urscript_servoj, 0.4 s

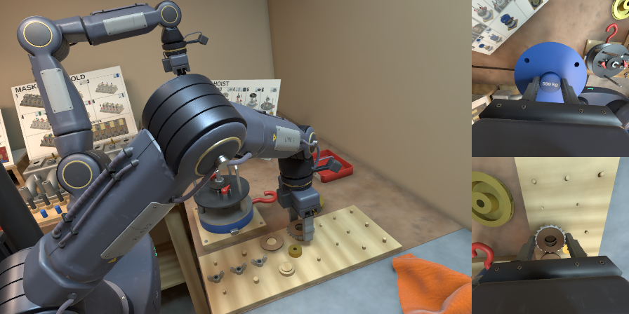R joints -5 51 20 82 -40 62 42, 530 -65 44, 0 0 -100, 0 -100 0, 61. L joints -5 0 -10 87 -20 92 -5, 372 346 313, 0 0 -100, 0 -100 0, 43. Torso joints 458. Base. Camera 300 -563 525, 18 87 -45, 95 -28 -16
servoj([-0.0869, 0.8987, 0.3528, 1.4336, -0.6988, 1.0814, 0.7364]) # right
rq_move(114) # right
servoj([-0.0955, -0.0033, -0.1662, 1.5113, -0.3519, 1.6047, -0.0884]) # left
rq_move(155) # left
set_torso([0.458])
set_base([0.000, 0.000, 0.0000])

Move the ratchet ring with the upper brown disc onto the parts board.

servoj([-0.0873, 0.9045, 0.3482, 1.4369, -0.7017, 1.0710, 0.7419]) # right
rq_move(137) # right
servoj([-0.0963, -0.0033, -0.1653, 1.5074, -0.3521, 1.6083, -0.0882]) # left
rq_move(177) # left
set_base([0.000, 0.000, -0.0003])
